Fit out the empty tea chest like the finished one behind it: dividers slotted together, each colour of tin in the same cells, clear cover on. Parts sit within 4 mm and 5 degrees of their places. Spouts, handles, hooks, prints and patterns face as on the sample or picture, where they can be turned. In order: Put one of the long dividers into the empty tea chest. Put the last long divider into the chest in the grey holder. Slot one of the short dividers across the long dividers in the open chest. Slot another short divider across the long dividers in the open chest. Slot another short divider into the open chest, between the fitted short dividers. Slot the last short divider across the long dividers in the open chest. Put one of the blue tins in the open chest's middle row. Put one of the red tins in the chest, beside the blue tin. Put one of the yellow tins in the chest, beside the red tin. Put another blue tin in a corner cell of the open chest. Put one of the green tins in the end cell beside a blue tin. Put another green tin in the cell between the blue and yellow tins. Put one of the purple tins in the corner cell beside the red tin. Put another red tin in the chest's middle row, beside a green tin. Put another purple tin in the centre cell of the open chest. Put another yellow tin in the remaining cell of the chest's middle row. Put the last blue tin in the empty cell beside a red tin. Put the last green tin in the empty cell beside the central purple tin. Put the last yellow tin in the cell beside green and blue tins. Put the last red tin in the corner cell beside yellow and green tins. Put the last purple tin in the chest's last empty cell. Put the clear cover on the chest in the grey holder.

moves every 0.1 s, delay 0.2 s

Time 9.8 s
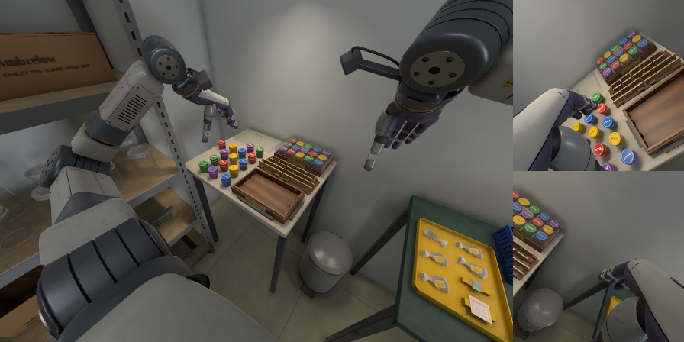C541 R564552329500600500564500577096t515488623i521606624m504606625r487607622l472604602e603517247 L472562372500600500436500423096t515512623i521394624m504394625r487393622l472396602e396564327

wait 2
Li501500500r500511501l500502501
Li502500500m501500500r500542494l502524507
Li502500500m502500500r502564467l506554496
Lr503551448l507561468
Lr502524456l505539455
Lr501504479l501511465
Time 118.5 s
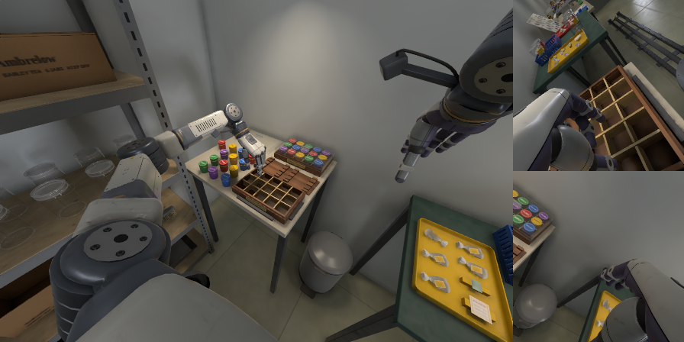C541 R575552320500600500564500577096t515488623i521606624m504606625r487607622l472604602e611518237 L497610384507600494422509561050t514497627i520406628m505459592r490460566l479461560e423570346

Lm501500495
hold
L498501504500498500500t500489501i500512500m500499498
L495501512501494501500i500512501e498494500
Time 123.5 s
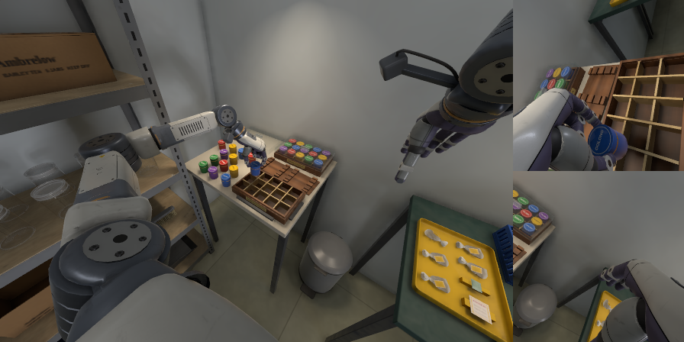C541 R575552320500600500564500577096t515488623i521606624m504606625r487607622l472604602e611519238 L500607384500600500400500491022t515478625i515427625m506455563r490458556l478459551e408563338

hold
L501500500499500499500
hold
hold
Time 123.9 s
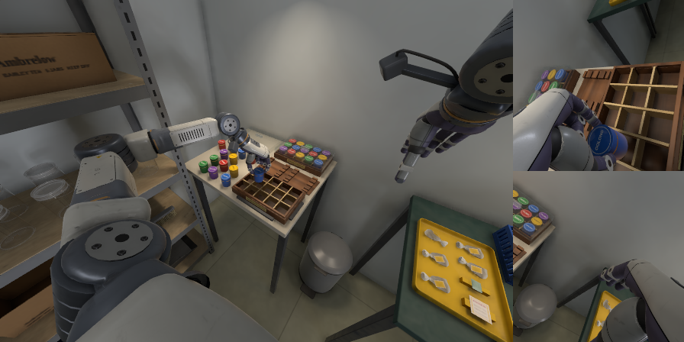C541 R575552320500600500564500577096t515488623i521606624m504606625r487607622l472604602e611518237 L502609380500600500401500490022t515478625i515427625m506455563r490457556l478458551e408563338

L501508499501501500500
L502517498
L501522498501501500500
L500521500
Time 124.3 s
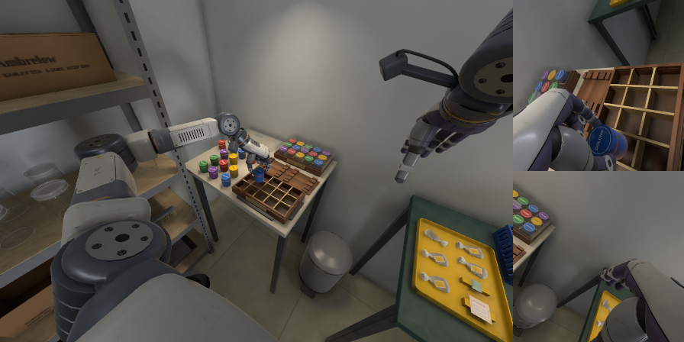C541 R575552320500600500564500577096t515488623i521606624m504606625r487607622l472604602e612518237 L502611380500600500400500490022t515478625i515427625m506455563r490457556l478458551e408563338

L500521500
L500522500t500488498
L500516500
hold
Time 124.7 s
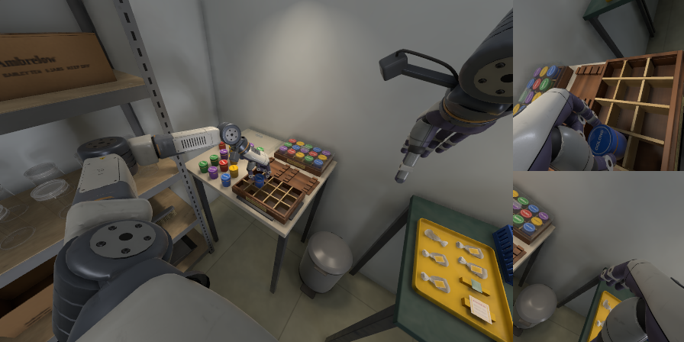C541 R575552320500600500564500577096t515488623i521606624m504606625r487607622l472604602e611518237 L502618380500600501400500491022t515478625i515427625m506455563r490457556l478458551e408565338

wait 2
Lt500494499i501506499
Lt501500500i500501500
Lt500502500i500498500
Lt500504500i500496500
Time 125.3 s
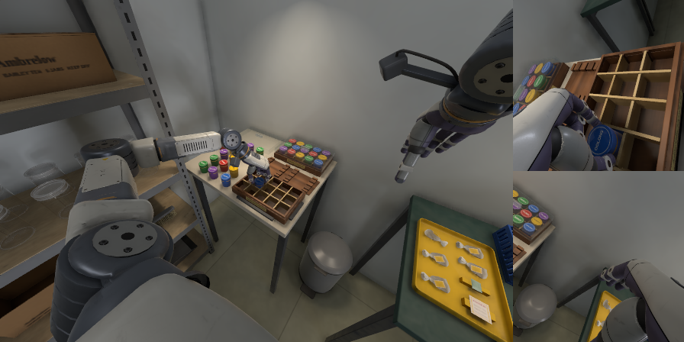C541 R575552320500600500564500577096t515488623i521606624m504606625r487607622l472604602e612518237 L502622380500600501400500491025t514480625i514426625m506455563r490457556l478458551e409565338

Lt500508500i500492500m500501503r500501502l500501501
Li500494500m500501506r501503503l501503503
Lt501504500i501498500r500502506l501502505
Lm500500506r500501504
L500492500i500501500m500500505l500500502
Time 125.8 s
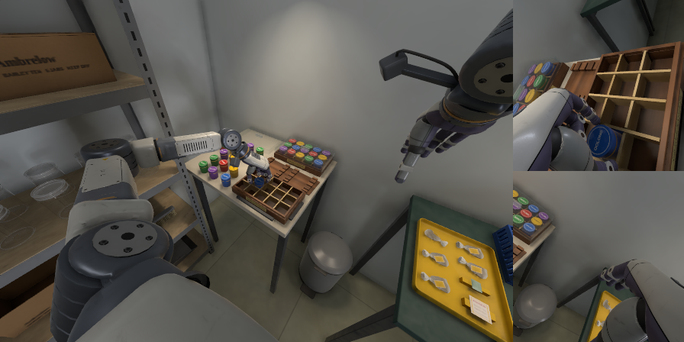C541 R575552320500600500564500577096t515488623i521606624m504606625r487607622l472604602e611518237 L502622380500600501400500491034t514487625i515419625m506456568r490460559l479461554e409565338

L500478501m500501505r500500502l500500502
L498472513500498500500r500500502
L494479533500495500500r500500502e509497507
L491490550500493500500t500499500r500500502l501500502
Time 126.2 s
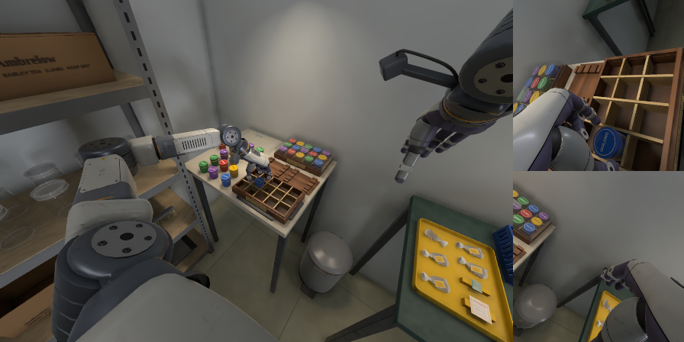C541 R575552320500600500564500577096t515488623i521606624m504606625r487607622l472604602e612518237 L502616381500600501401500490034t515487625i515420625m506457574r490459563l478461557e409564338

L490497558500492500500r500500502
L490500560499491501500r500500502
L490500560500491501500l500500501
L490500558500491500500
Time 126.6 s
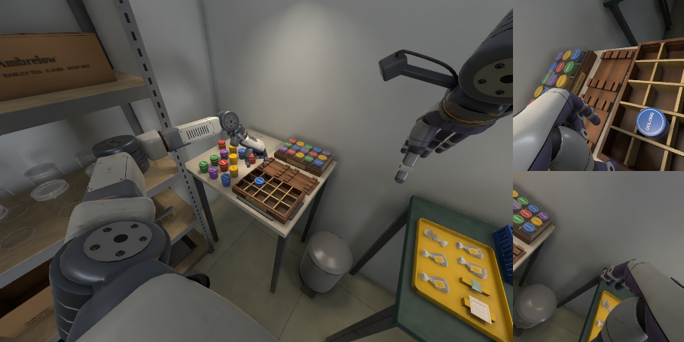C541 R575553320500600500564500577096t515488623i521606624m504606625r487607622l472604602e612518237 L498613402500600500402500479033t515486625i515420625m506457574r490459565l479461559e416566343

L490500558501491500500
L492505549501492500500
L495514533501495501500
L497516517
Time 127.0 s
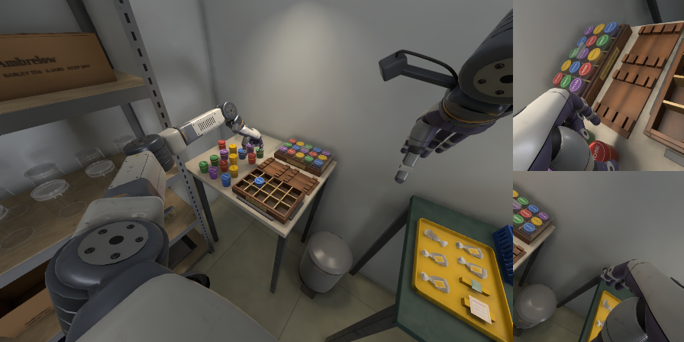C541 R575553320500600500564500577096t515488623i521606624m504606625r487607622l472604602e612518237 L495614424500600500405500468033t515486625i515420625m506457574r490459566l479461559e430569349

L498509506
L499503501
L499500500500499500500
L500500500
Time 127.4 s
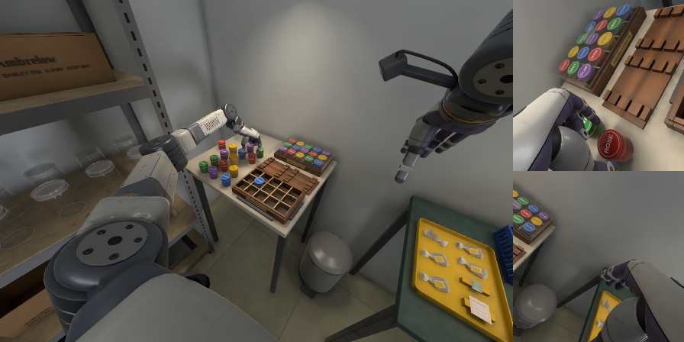C541 R575553320500600500564500577096t515488623i521606624m504606625r487607622l472604602e611518237 L494618429500600500406500466033t515486625i515420625m506457574r490459566l479461559e435570350

hold
L500501500
L500507500
L500513501
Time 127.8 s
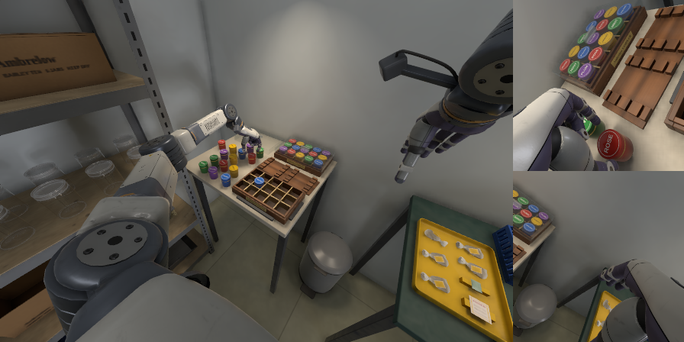C541 R575553320500600500564500577096t515488623i521606624m504606625r487607622l472604602e611519237 L494618429500600500406500466033t515486625i515420625m506457574r490459566l479461559e435570350

L500516501e502503500
L500514501500499500500
L500508500
hold
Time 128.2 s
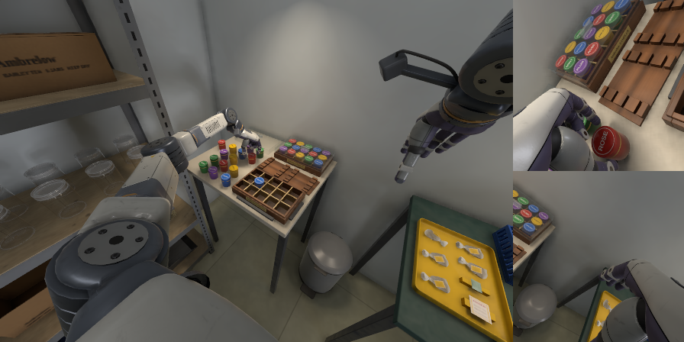C541 R575552320500600500564500577096t515488623i521606624m504606625r487607622l472604602e611518237 L494623429500600500406500465033t515486625i515420625m506457574r490459566l479461559e435571350

hold
hold
L500501500
hold
hold
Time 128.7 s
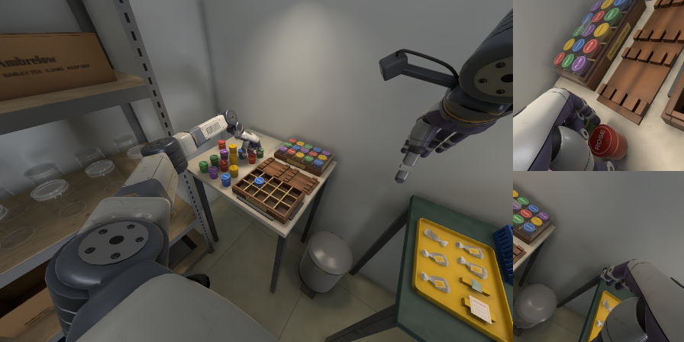C541 R575552320500600500564500577096t515488623i521606624m504606625r487607622l472604602e611518237 L494624429500600500406500465033t515486625i515420625m506457574r490459566l479461559e435572350

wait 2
Lt500495500i500505500
hold
Lt500495500i500505500
Lt500495500i500506500
Lt500495500
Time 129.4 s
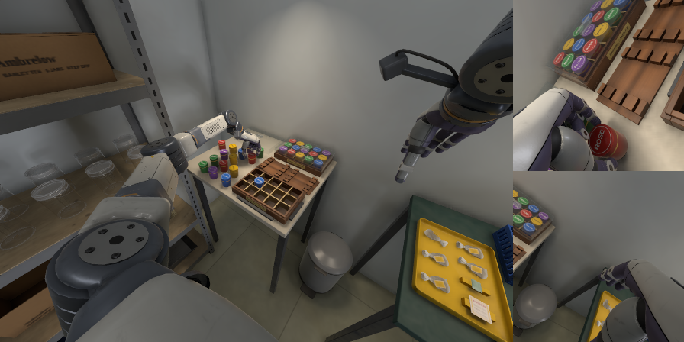C541 R575552320500600500564500577096t515488623i521606624m504606625r487607622l472604602e611518237 L494624429500600500406500465027t515482625i515424625m506457574r490459566l479461559e435572350

Lt500495500i500503500
Lt500496499i501504499
Lt500492498i501509498m500500498r500500498l500500498
Lt501489497i502513497m500500497r500500497l501500497
Li501512498m500500497
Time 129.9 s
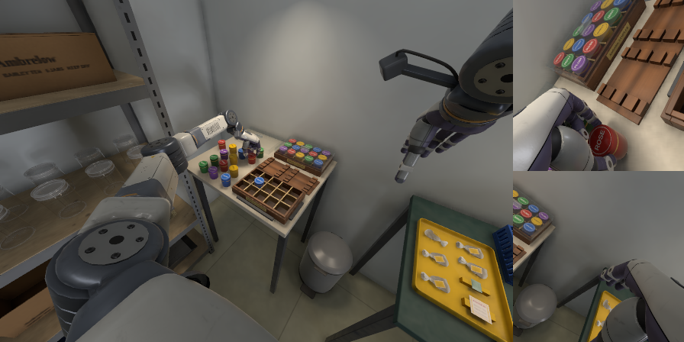C541 R575552320500600500564500577096t515488623i521606624m504606625r487607622l472604602e611518237 L494624429500600500406500465023t515479625i515427626m506457574r490459566l479461559e435572350

L500493500t501488498m500500497r500500497l501499497
L500481500m500500497r500500497
L500466499m500500497l500500498
L500455496500501500500m500500497r500500497l500500498
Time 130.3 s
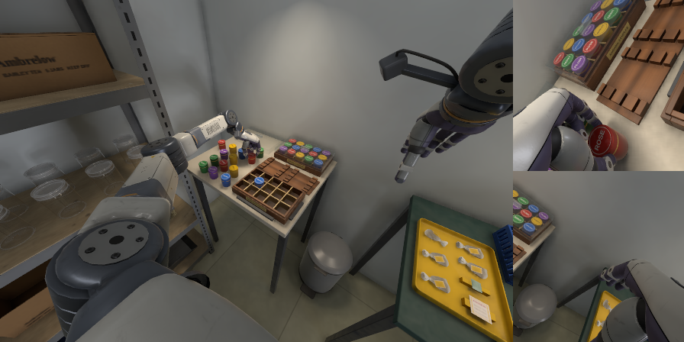C541 R575552320500600500564500577096t515488623i521606624m504606625r487607622l472604602e611518237 L494623429500600500406500465022t515479624i515428625m506457570r490459562l479460556e435571350

L500458485500502500500
L501473467500504500500m500500497r500499497l500499498
L500489452500506500500
L500497445500507500500e457493480
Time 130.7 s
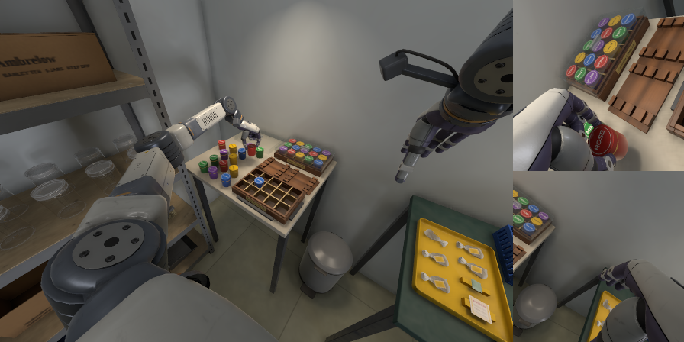C541 R575552320500600500564500577096t515488623i521606624m504606625r487607622l472604602e611518237 L494607425500600500406500466022t515479624i515428625m506457566r490460559l479460553e428566349

L500500444499507500500m500499498r499499499l500499499e461489480
L501502444499506500500e465489480
L501503445499506499500
L501502444499507499500m500499499r500499499l500499499
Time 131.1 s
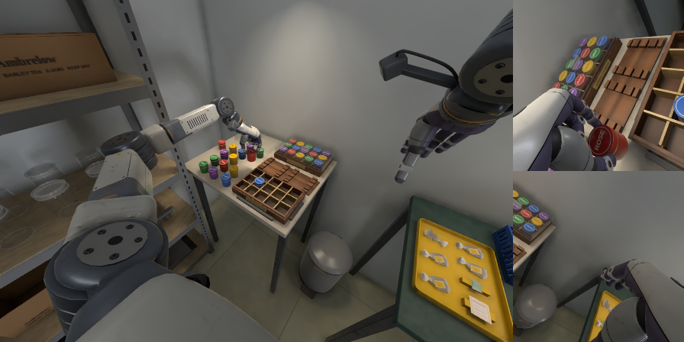C541 R575552320500600500564500577096t515488623i521606624m504606625r487607622l472604602e612519237 L494606404499600501403499475022t515479624i515428625m506456564r490458557l478459552e413563341

L501501445499507500500
L501501446499507500500
L501504455499505500500
L501508467499504500500
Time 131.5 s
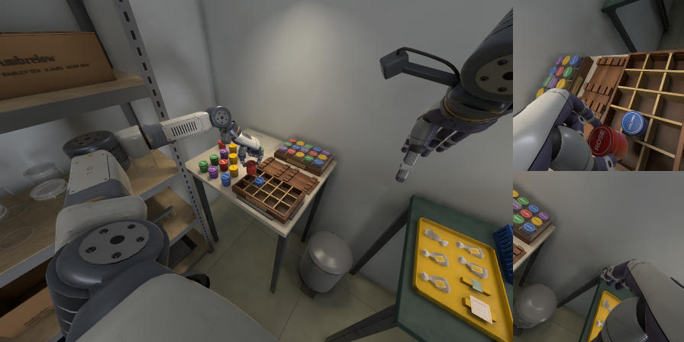C541 R575552320500600500564500577096t515488623i521606624m504606625r487607622l472604602e612518237 L494606383499600501401500483023t515479624i515428625m506455563r490457556l478458551e403559334

L500509482
L500506492
hold
hold
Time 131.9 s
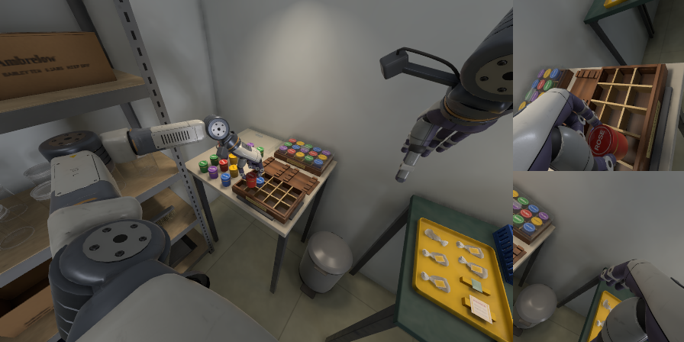C541 R575552320500600500564500577096t515488623i521606624m504606625r487607622l472604602e611518237 L494608371499600500401499488023t515479624i515428625m506455562r490457556l478458551e399557331

hold
hold
hold
L500500501
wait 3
L501508500501501499500
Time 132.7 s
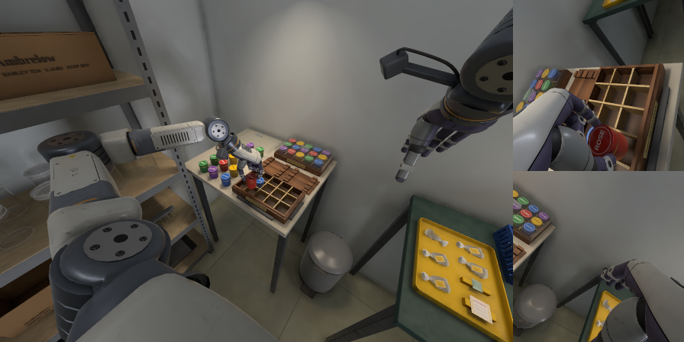C541 R575552320500600500564500577096t515488623i521606624m504606625r487607622l472604602e611518237 L495609371499600500401499488023t515479624i515428625m506455562r490457556l478458551e399557331

L501517500
L500523500
L500522500
L500522500
L500520500
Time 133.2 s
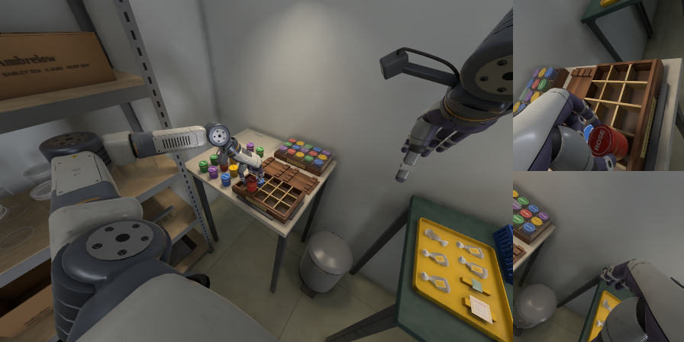C541 R575552320500600500564500577096t515488623i521606624m504606625r487607622l472604602e611518237 L495615371500600500401500489023t515479624i515428625m506455562r490457556l478458551e400558331

L500514500
hold
hold
hold
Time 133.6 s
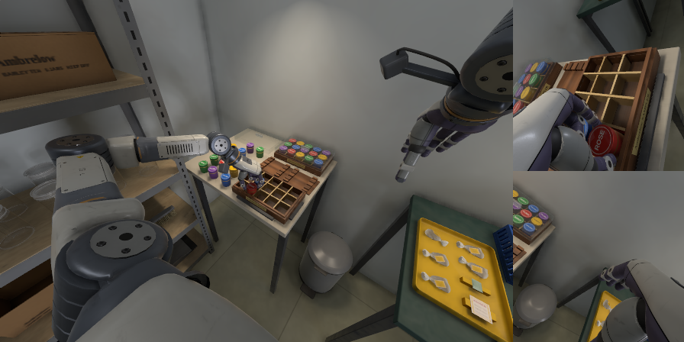C541 R575552320500600500564500577096t515488623i521606624m504606625r487607622l472604602e611518237 L495622371500600500401500489023t515479624i515428625m506455562r490457556l478458551e400559332

Lt501494499i501506499
Lt501500500i500501500
Lt500502500i500498500
Lt500504500i500496500
Lt499507500i500493500m500501503r500501502l500501501
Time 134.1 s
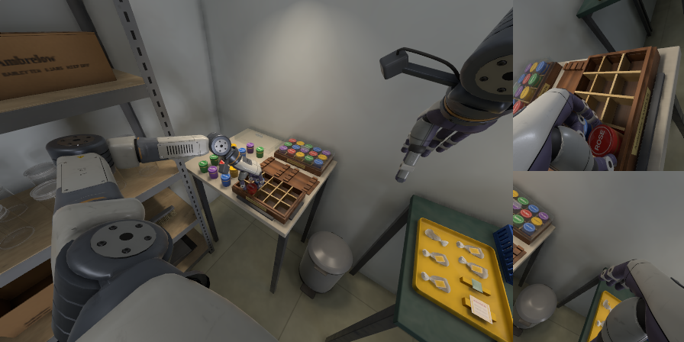C541 R575552320500600500564500577096t515488623i521606624m504606625r487607622l472604602e611518237 L495622371500600501401500489025t516480624i515426626m506455562r490457556l478458551e400559332

Lm500501506r500503503l501502505
Lt500503500i500497500r500502506l500501503
Lm500500506r500501504l501502505
L500493500m500500506r500500503l500500503
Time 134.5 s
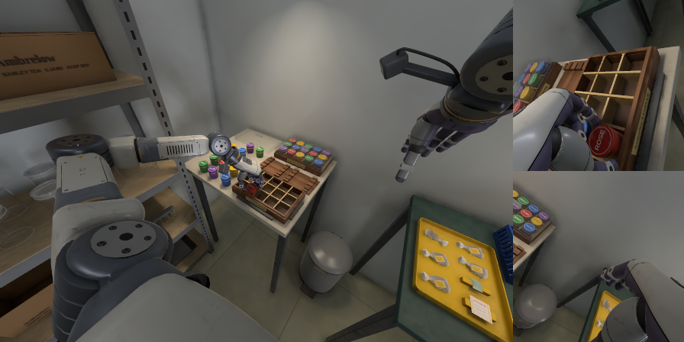C541 R575552320500600500564500577096t515488623i521606624m504606625r487607622l472604602e611518237 L495622371500600501401500489034t515486624i515420626m506456568r490460559l478460554e400559332

L500481500r500500502l500500503
L495475508500504500500m500500503r500500502l500500502
L486479522500510500500r500500502
L478487533500515500500r500500502
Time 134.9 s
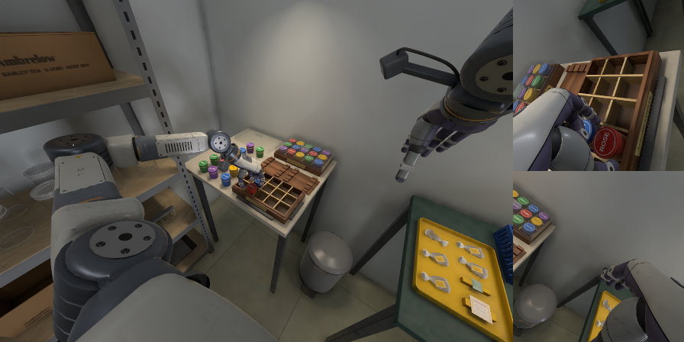C541 R575552320500600500564500577096t515488623i521606624m504606625r487607622l472604602e611518237 L494616372500600501400500490033t515486624i515420626m506456573r490460563l478460558e400558331

L474495539499518500500r500500502l501500501
L474499540499519500500r500500502
L474500540500520500500
L474500539501520501500l500501501
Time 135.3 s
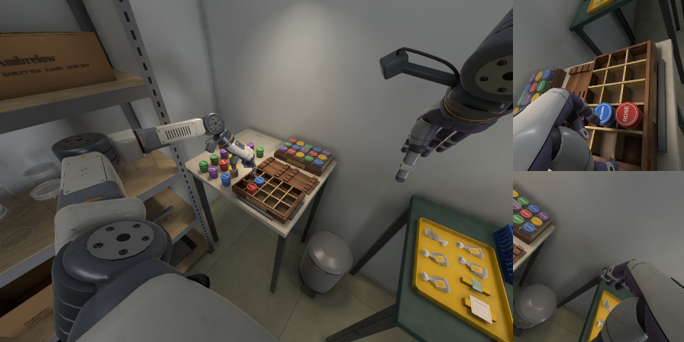C541 R575552320500600500564500577096t515488623i521606624m504606625r487607622l472604602e611518237 L485613386500600500401500513033t515486624i515420626m506456574r490460565l479460559e404561335

L474501538501519501500e530510520
L479506532500515501500e530507519
L486513521500510501500
L493515510500505501500
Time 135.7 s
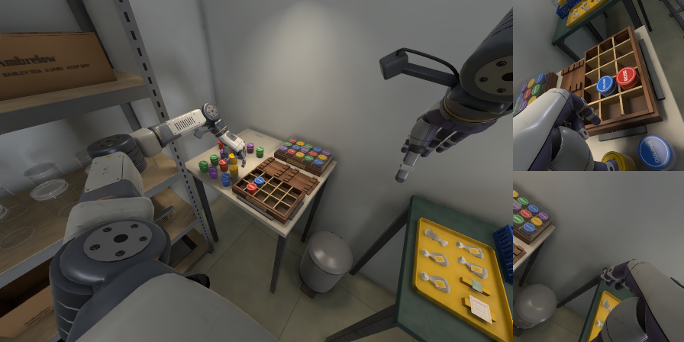C541 R575552320500600500564500577096t515488623i521606624m504606625r487607622l472604602e611518237 L475614400501600500407501537033t515486624i515420626m506456574r490460566l478461560e415565342

L497509504
hold
hold
L500500500
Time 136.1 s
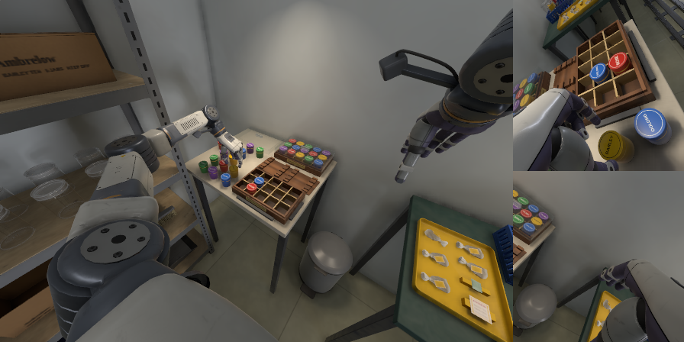C541 R575552320500600500564500577096t515488623i521606624m504606625r487607622l472604602e612518237 L473618403500600500409500541033t515486624i515420626m506456574r490460566l478461560e418567344

L500501500
L499507501
L499513501500499500500
L499516501
L500514500500499500500
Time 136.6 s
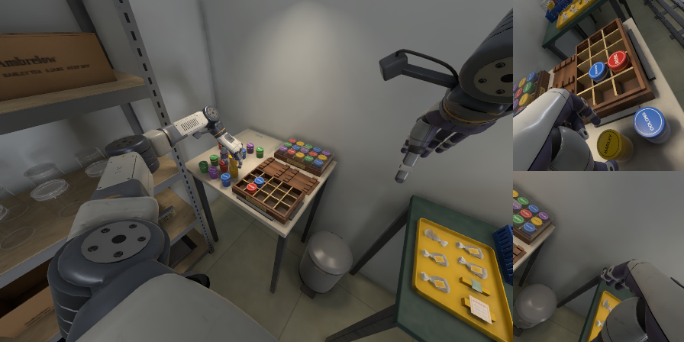C541 R575552320500600500564500577096t515488623i521606624m504606625r487607622l472604602e611518237 L473620403500600500409500541033t515486624i515420626m506456574r490460566l478461560e419567344

L500509500
hold
hold
hold
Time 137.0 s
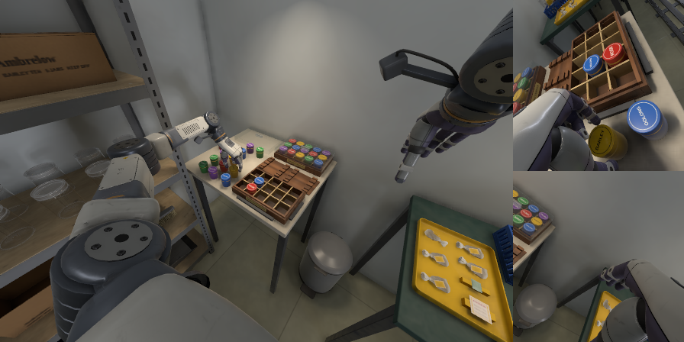C541 R575552320500600500564500577096t515488623i521606624m504606625r487607622l472604602e611518237 L473624403500600500408500540033t515486624i515420626m506456574r490460566l478461560e419569344

Lt500495500i500505500
hold
Lt500495500i500505500
Lt500496500i500506500
Lt500496500i500506500
Lt500496500i500506500
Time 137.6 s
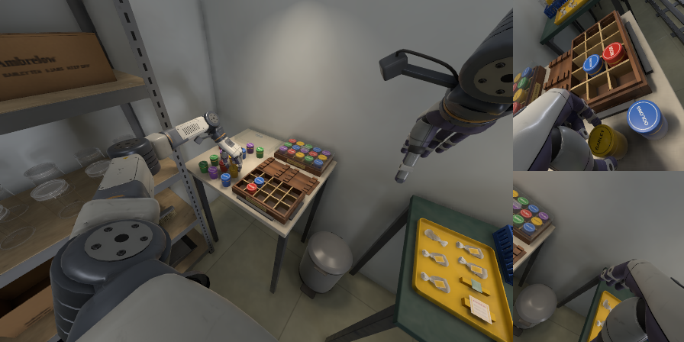C541 R575552320500600500564500577096t515488623i521606624m504606625r487607622l472604602e612518237 L473624403500600500408500540026t515481624i515425626m506456574r490460566l478461560e419569344

Lt500497499i501504499
Lt500492498i501507498m500500498r500499498l501499498
Lt501488497i502511497m500500497r500500497
Lt501488498i501511498m500500497l501500497
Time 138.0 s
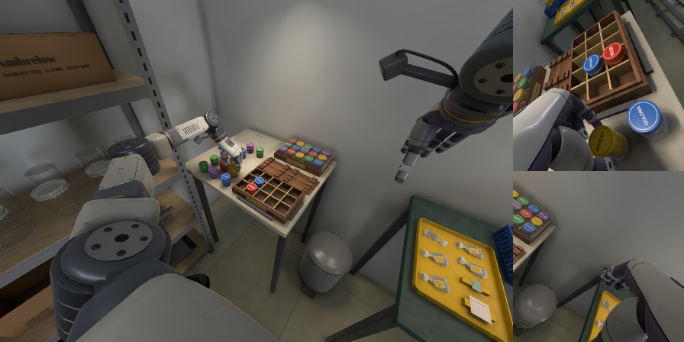C541 R575552320500600500564500577096t515488623i521606624m504606625r487607622l472604602e611518237 L473624403500600500408500540024t515481625i515428626m506456574r490460566l478461560e419569344

L500493500m500500497r500500497l501500497
L500480500m500500497r500500497
L502464499500499500500m500500497r500500497l500500498
L504453495500498500500m500500497r500500497l500500498
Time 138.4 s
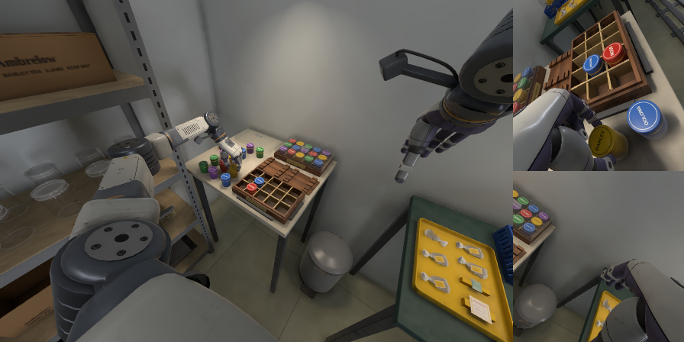C541 R575552320500600500564500577096t515488623i521606624m504606625r487607622l472604602e611518237 L473622403500600500408500540022t515479624i515428625m506456570r490460562l479461556e418568344

L511458485500495500500
L522474471500489500500m500500497r500499497l500499498
L531491459500485500500
L534499455500483500500m500500497r500499498l500499498
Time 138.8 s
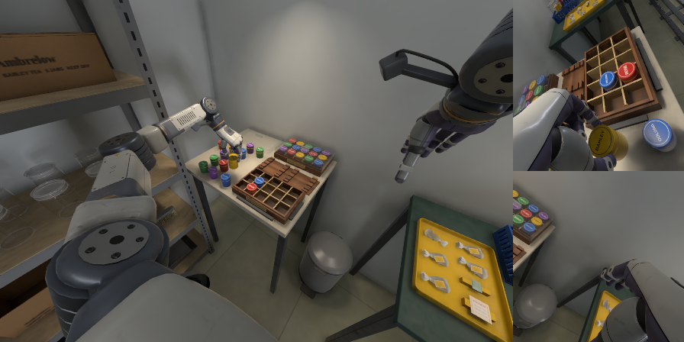C541 R575552320500600500564500577096t515488623i521606624m504606625r487607622l472604602e611518237 L476607400500600500406500535022t515479624i515428625m506456567r490460559l479460554e413563341

L535501454500483499500
L536502454499483499500
L535502455499483499500m500499499r499499499l500499499
L535501456500483500500
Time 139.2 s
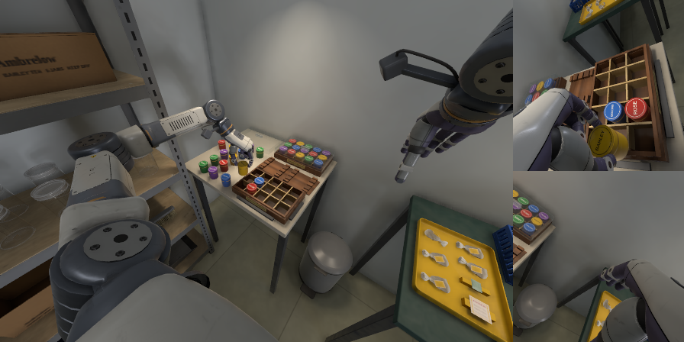C541 R575552320500600500564500577096t515488623i521606624m504606625r487607622l472604602e612518237 L489606382499600501401499513022t515479624i515428625m506456563r490459557l479459552e404560335

L530504462500486500500
L522508471499489499500r500498499
L512509484499493499500
L505506494
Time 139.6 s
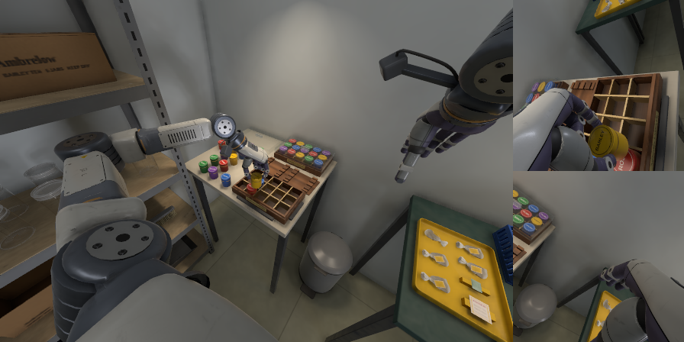C541 R575552320500600500564500577096t515488623i521606624m504606625r487607622l472604602e611518238 L502607366499600501400499493023t515479624i515428625m506455563r490458556l478458551e403560334

hold
L500500500
hold
L500501500
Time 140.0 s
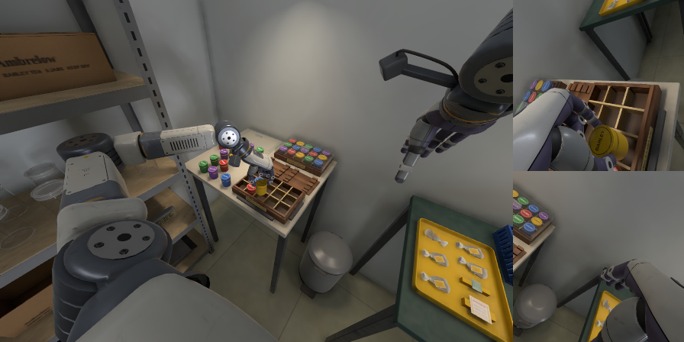C541 R575552320500600500564500577096t515488623i521606624m504606625r487607622l472604602e611518237 L504609363500600500401500488023t515479624i515428625m506455563r490457556l478458551e403560334

L501509500
L501517500501500499500
L501522500
L500522500
L500522500
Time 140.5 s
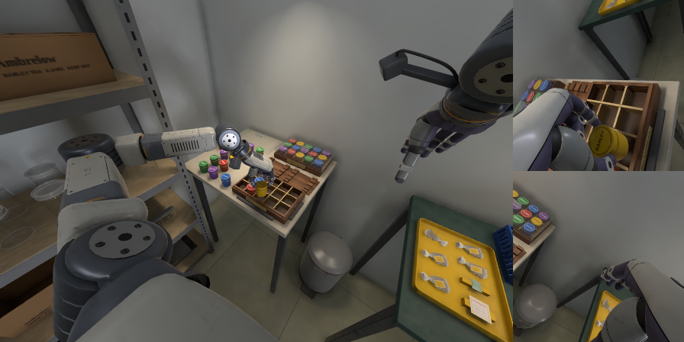C541 R575552320500600500564500577096t515488623i521606624m504606625r487607622l472604602e611518237 L504613363501600500401501489023t515479624i515428625m506455563r490457556l478458551e403561334

L500520500e502501502
L500514500e502499502
hold
hold
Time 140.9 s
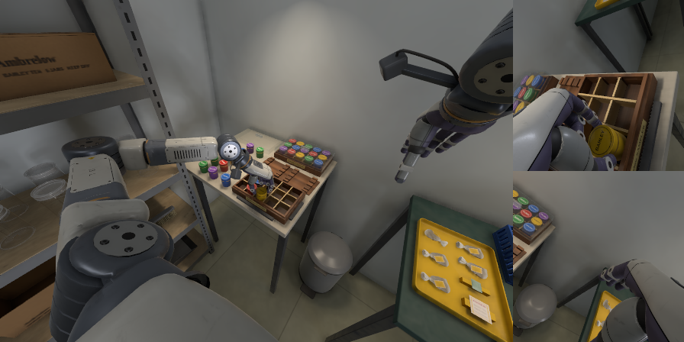C541 R575552320500600500564500577096t515488623i521606624m504606625r487607622l472604602e612518237 L504622363501600500401501489023t515479624i515428625m506455563r490457556l478458551e404562335

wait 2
Lt501495499i501506499
Lt499500500i500501500
Lt500502500i500498500
Lt500504500i500496500
Lt500506500i500493500m500501503r500501502l500501501
Lm500501507r500504504l500501503
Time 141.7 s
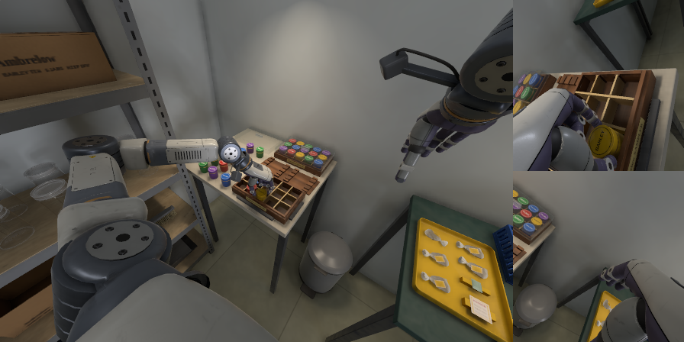C541 R575552320500600500564500577096t515488623i521606624m504606625r487607622l472604602e611518237 L504622363501600501401501489026t515482624i515426625m506455563r490457556l478458551e404561335

Lt500503500m500502507r500501505l500501503
Li500499500m500501507r500501503l501502506
L500493500m500500505r500499505l500500503
L500480500l500500503
